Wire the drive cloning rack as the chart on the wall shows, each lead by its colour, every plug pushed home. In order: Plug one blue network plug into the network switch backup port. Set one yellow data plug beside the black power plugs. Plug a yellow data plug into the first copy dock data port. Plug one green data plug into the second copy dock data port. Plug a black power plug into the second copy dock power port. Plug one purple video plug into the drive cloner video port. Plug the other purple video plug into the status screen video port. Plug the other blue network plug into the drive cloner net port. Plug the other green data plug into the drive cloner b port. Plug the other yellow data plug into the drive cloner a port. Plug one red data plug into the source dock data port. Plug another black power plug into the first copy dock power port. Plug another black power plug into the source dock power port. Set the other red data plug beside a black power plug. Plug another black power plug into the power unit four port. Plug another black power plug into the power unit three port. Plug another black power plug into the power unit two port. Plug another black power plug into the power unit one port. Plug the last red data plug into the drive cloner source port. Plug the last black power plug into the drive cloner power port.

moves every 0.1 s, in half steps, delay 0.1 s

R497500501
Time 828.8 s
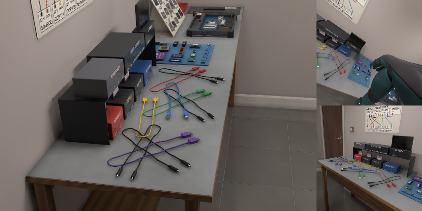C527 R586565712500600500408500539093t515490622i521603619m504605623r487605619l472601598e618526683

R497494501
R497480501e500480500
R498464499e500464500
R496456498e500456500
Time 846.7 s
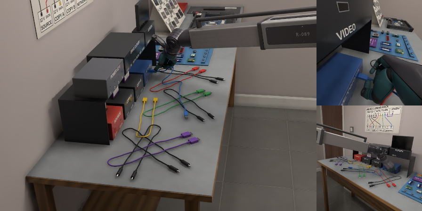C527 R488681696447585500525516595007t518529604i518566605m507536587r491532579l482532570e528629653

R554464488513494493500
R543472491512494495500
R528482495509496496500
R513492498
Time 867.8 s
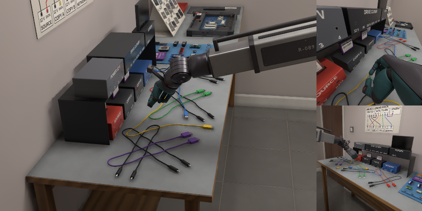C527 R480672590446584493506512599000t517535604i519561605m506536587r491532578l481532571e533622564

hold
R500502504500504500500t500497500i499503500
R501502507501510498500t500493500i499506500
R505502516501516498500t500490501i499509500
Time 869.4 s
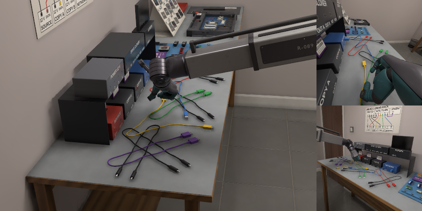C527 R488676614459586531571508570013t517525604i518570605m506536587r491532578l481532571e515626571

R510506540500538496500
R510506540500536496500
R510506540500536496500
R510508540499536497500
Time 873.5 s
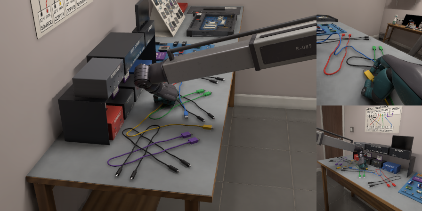C527 R494692637484587547597504526005t517532604i518568605m506536587r491532578l481532571e498641596

R496510500t501509496i501489496m500499496r500499496l501500497
Rt502517492i503483491m500498496l502499496
Rt502517492i503482491m500498496r500499496
Rt502517492m500498496r500499496l502500496
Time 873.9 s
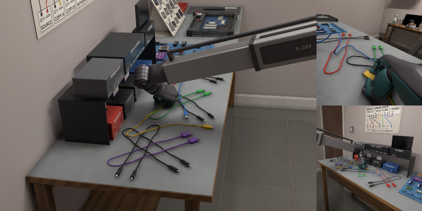C527 R494693637484587547597504526000t518534602i519563602m506535584r491531575l482531567e498642596

Ri502485492m500498496r500499496l502500496
Rt502517491m500499496r500499496
R499498502t502517490i502484491m500499496r500499496l501499496
R499486502t502518490m500499496r500499496l500499496
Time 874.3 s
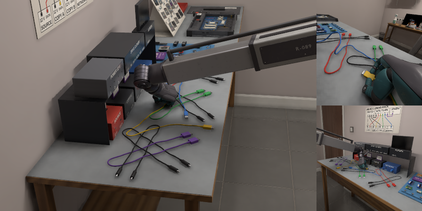C527 R494693637483587546597505526000t518536603i519562602m506533580r492530572l484531563e498642596

R499470502500496500500i503483491m500499496r500499496
R499458502500488500500t502515492i503487494m500499496r500499496l500500497
R502456501500480500500t502510494i502491496m501499496r500500496l501500497
R502460501500472500500t502508496i500493497m501499496r500500496
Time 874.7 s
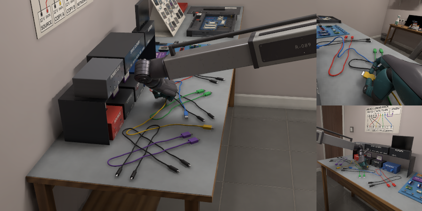C527 R493686637481587545595505531000t517536604i522562604m506532574r492529568l483530558e500637596

R497466496499466502500m500500497r500500496l500501499
R491476491499462502500t502508496
R486486483500462500500
R480494478500462500500t501509495i500491495m500501499
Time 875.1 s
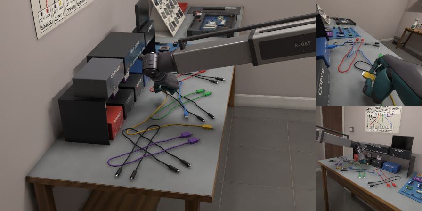C527 R492680636471587539586505551000t517535604i520563604m507531571r492529565l483531556e507630592

R476498473499462502500r500500498
R476498473499462502500t501510494i501490494l501500501
R476498473499462502500t502513493i503488493
R477500472499462502500t501512494
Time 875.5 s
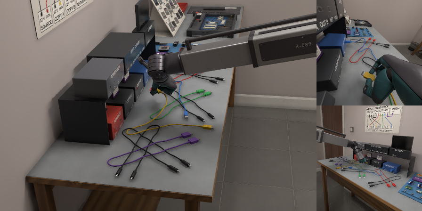C527 R487679629460587528566506575000t516535603i518562604m507532570r492529564l483531556e513629586

R475500471499462502500t502512493
R474500472499462502500t503514492i501487492
R475504475499462502500t504516491i501485490
R477508479499464502500t503517490i501483489
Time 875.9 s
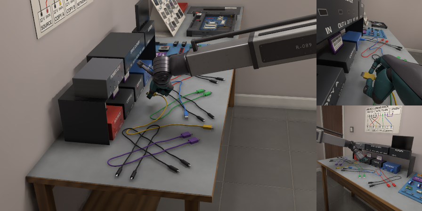C527 R481679622454587516543506590000t516536603i520562604m507532570r492529564l483531556e518628582

R475518487499468502500t503518489i502483488
R471532498499474502500
R468534505499484502500t504518489
R468522508
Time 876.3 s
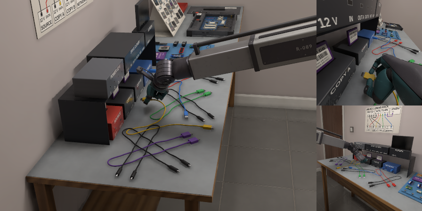C527 R475684620451587505523507597000t515536603i520562604m507532570r492529564l483531556e520632582

R476510507500498500500t504516490i502485490
R488502505t504512494i501489494m500500499l501500500
Rt503508496i500493496
hold
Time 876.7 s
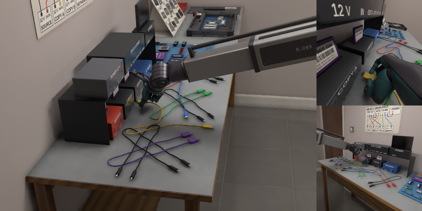C527 R471686620451587505521507597000t515536604i519562604m507532570r492529564l483531556e516635584

Rl500500501
Ri502492496
hold
hold
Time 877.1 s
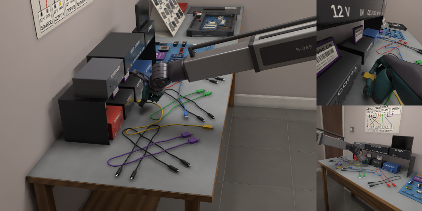C527 R471686620451587505521507597000t516535603i519562604m507532569r492528564l483531556e516634584

R495500502496498503500
R488498501494496506500
R486496501494494508500
R487496500494494506500
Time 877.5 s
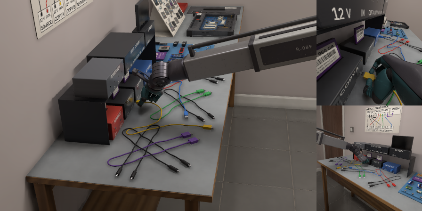C527 R470686620449586502520509598000t516536603i519562604m507532569r492528564l483531556e516634585

R488498501495496504500
R489500503
R491500504
R491500504
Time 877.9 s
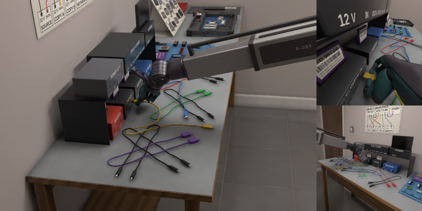C527 R467685620446584498517513598000t516536603i519562604m507532569r492528564l483531556e515634586

Rt502510495i501490494m500500501
Rt502511495i501488493
Rt503513493i502486491
Rt503515492i503485490
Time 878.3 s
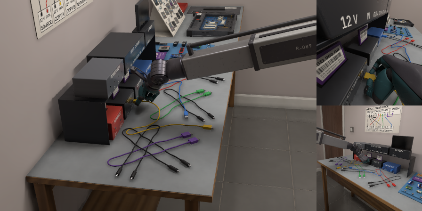C527 R466685620446584498517513598000t514536603i518562603m507532570r492528564l483531556e514634587

Rt504517490i504483489
Rt505519489
hold
hold
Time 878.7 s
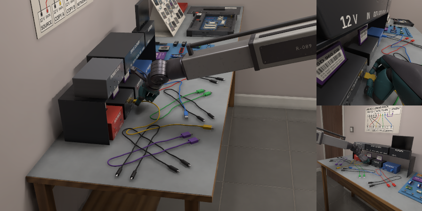C527 R466685620446584498517513598000t514536603i519562603m507532570r492528564l483531556e514634587

R496502500496500500500
R495502497493500501500
R491502500
R487502500
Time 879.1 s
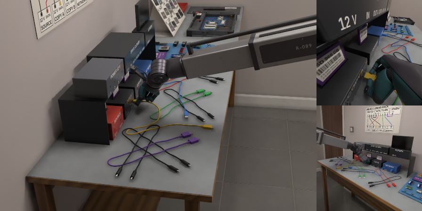C527 R466685620446584496517516597000t514536603i519562603m507532570r492528564l483531556e514633587

R484502500498498499500
R482502499
R481504501
R479504500500500500500
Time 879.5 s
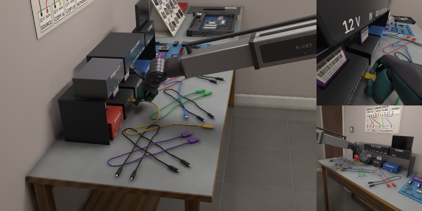C527 R465685621446584495517516597000t514536603i518562603m507532570r492528564l483531556e513633588

R479504500
R478502499
hold
hold
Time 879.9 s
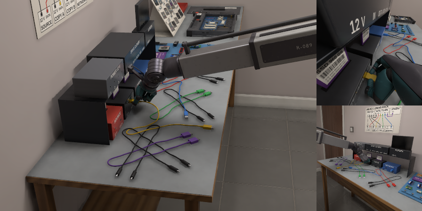C527 R463685621446584496518516597000t513536603i518562603m507532570r492528564l483531556e511633588

R493502496
R500502496
R500504496
R500502496
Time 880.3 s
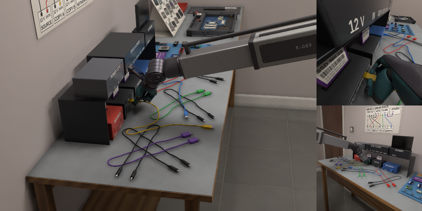C527 R464685620446584495517516597000t514536603i518562603m507532570r492528564l483531556e512633588

R497502496
hold
Rt504514492i503486493r500500499
Rt501505498i501495498r500500499
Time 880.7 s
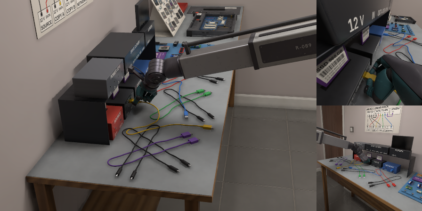C527 R464685620446584495517516597000t515536603i518562603m507532570r492528564l483531556e512633588

Rt500499500i499500500r499500500
Ri498501500r499500500
Rt500499500i499500500r500500499
Rt500499500i500500499r500500499
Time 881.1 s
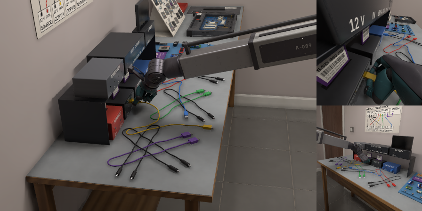C527 R464685620446584495517516597000t515535603i519565604m507532570r492528564l483531556e512633588

Rt500496501i499501500
Rt500496500i499502500
Rt500497500i499502500
hold
R502498501
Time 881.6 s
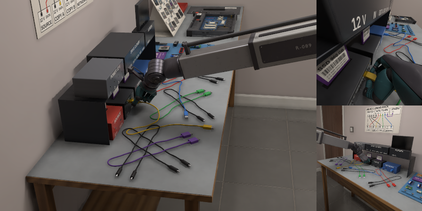C527 R464685620446584495517516597003t515531604i518568604m507532570r492528564l483531556e512633588

R510490499
R522478496
R538466493503502499500
R552458492506502497500t501498500i500499500m500500504r500500503l500500502
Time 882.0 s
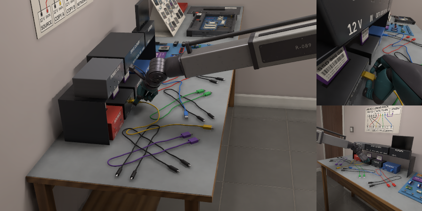C527 R466683619446584495517516597004t515531604i518568604m507532570r492528564l483531556e514631587

R560458489510504494500i500499501m500502509l500500505
R566464488511504492500t502498500m500502511r499501509l500500510
R556472489511504492500t502498500m500501508r499501506l500500506
R540480492510504494500m500501506r500501505l500501508
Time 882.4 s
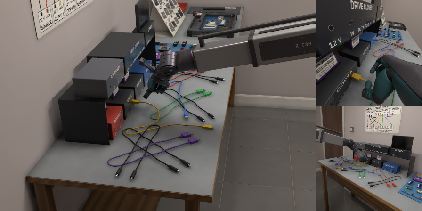C527 R478675617449586502519510598006t516529604i518567604m507533578r492528568l482531561e525624582

R520490497m499501504r500501503l500501506
R506496501r500501503l500501506
Rm500501503r500501503l500501502
R499500502m500501503r500501502l500501502
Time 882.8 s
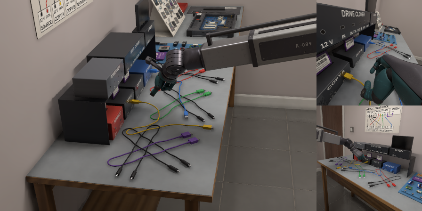C527 R484672616451587507521505598008t517528604i518567605m506534584r492530575l482531568e529622579

hold
Rm500502501 B501498500
B502493500
B504486500
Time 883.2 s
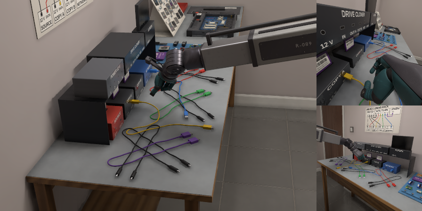C527 R484672616451587507521505598008t517528604i518567605m506535586r492531578l482532570e529622579

B505480500
B507475500
B508470499
B510464499
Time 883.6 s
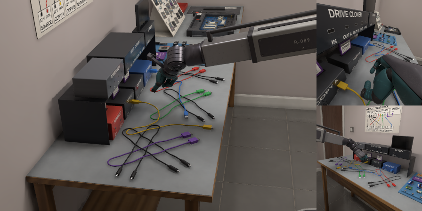C527 R485672626451587507521505598009t517528604i518567605m507537586r492531578l482532570e530622587

B511459500
B512454500
B513450499
B515446499
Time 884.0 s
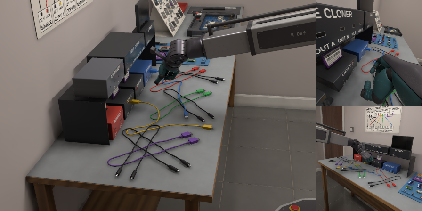C527 R488672645451587507522505598009t517528604i518567605m507537586r492531578l482532570e533622605

B516442500
B517438500
B517435499
B518433499
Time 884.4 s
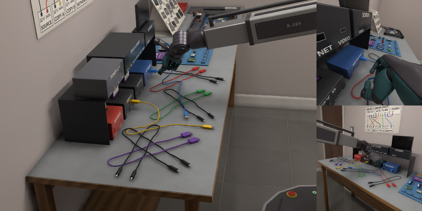C527 R492672670451587507522505598009t517528604i518567605m507537586r492531578l482532570e536622630

B519431500
B519428500
B519427499
B520427499
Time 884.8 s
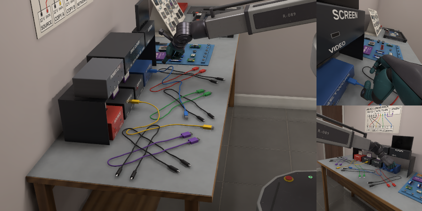C527 R496672701451587507522505597009t517528604i518567605m507537586r492531578l482532570e540622660

B520426499
B520426499
B520426499
B520428500
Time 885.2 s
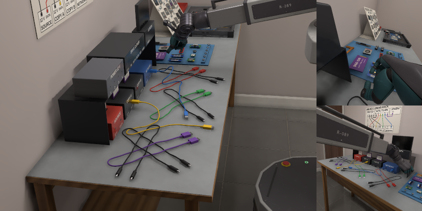C527 R501672734451587507522505597009t517528604i518567605m507537586r492531578l482532570e545622692

B519430500
B518431499
B518433499
B517437499
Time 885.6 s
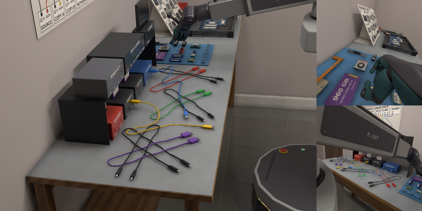C527 R506672764451587507522505597009t517528604i518567605m507537586r492531578l482532570e550622723

B516440500
R500500500 B515444500
B515447500
B513451499
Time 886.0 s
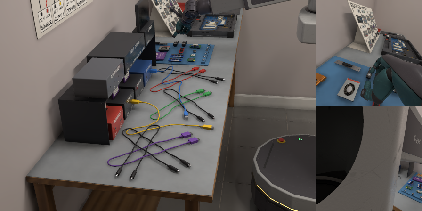C527 R510672790451587507522505597009t517528604i518567605m507537586r492531578l482532570e554622749

B512456499
B510461500
B509466500
B508471500
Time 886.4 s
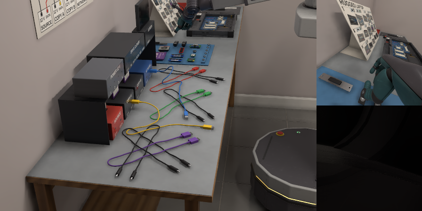C527 R512672807451587507522505597009t517528604i518567605m507537586r492531578l482532570e557622769

B507477500
B505483500
B503489499
B501494499
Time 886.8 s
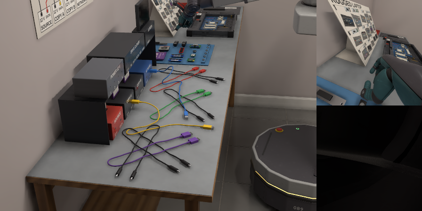C527 R514672818451587507522505597009t517528604i518567605m507537586r492531578l482532570e558622779

hold
hold
hold
hold
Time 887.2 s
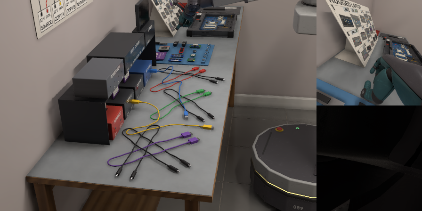C527 R514672819451587507523505597009t517528604i518567605m507537586r492531578l482532570e559622781

R501500494500496500500
R502500483500490500500
R502502471500482500500
R502502462498476499500
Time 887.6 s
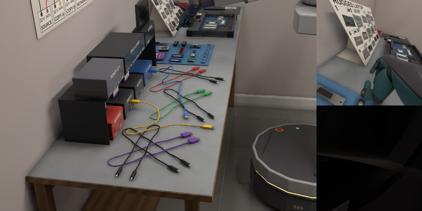C527 R514672817451587506519504598009t517528604i518567605m507537586r492531578l482532570e560622780

R503502452499470497500
R505502444501466498500
R505504439500462500500
R505504437498462499500
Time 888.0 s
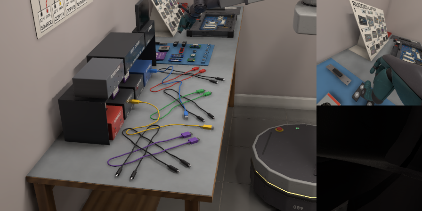C527 R515672807452588496499504600009t517528604i518567605m507537586r492531578l482532570e566622775

R506502435498460499500
R506502435498460499500
R504502434499460497500
R503502436499460497500
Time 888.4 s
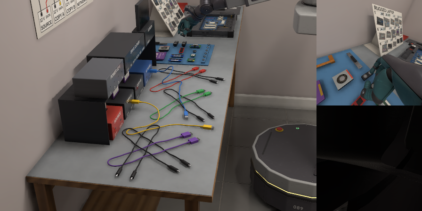C527 R517673790457588481468504595009t517528604i518567605m507537586r492531578l482532570e573622770

R505502437498460499500
R506502435500460500500
R504504434500460500500
R504504434498460499500
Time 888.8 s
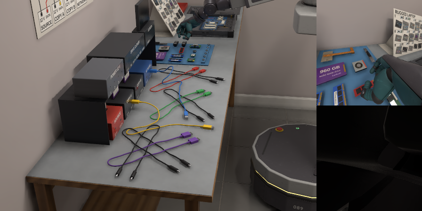C527 R518673776465589471442504582009t517528604i518567605m507537586r492531578l482532570e578622766

R504502434499460497500
R504502434499460497500
R502502433498460499500
R504502434500458500500
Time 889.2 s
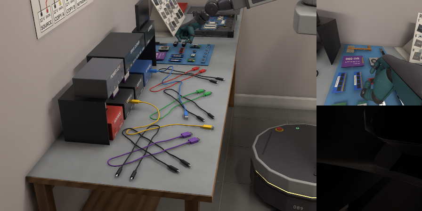C527 R519674763474589464424504565009t517528604i518567605m507537586r492531578l482532570e579622762

R504502434500458500500
R504502434498460499500
R502502433498460499500
R504502434500460500500
